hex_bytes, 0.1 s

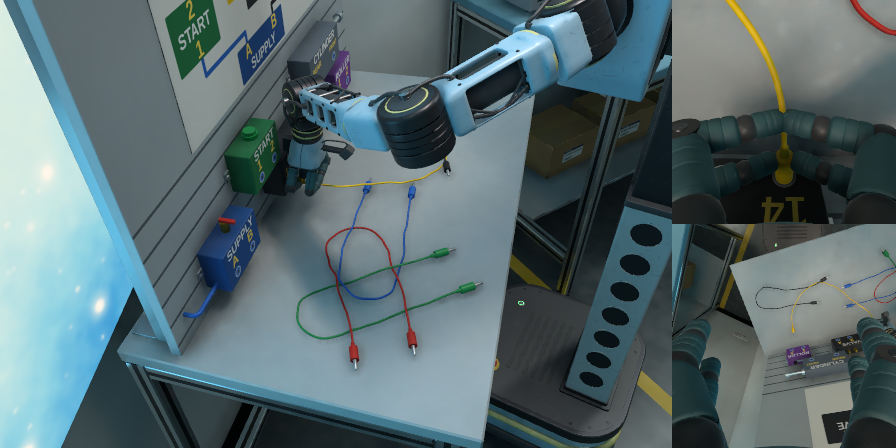R 297 225 1189, 0 100 0, -53 0 -85, 112, tips 19 -66 131, 19 66 131, -19 66 131, -19 -66 131. L -112 785 953, -8 100 3, -30 0 -96, 0, tips 19 4 106, 19 -5 106, -19 -11 107, -19 12 107. Base. Camera 835, -5 68 73, 100 7 0

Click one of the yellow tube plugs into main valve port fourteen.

8008008008008008000008008008008008008008008008008008008008077FB7EB800800800FEF80088E84180074C86780075F86D8008A1873800800800
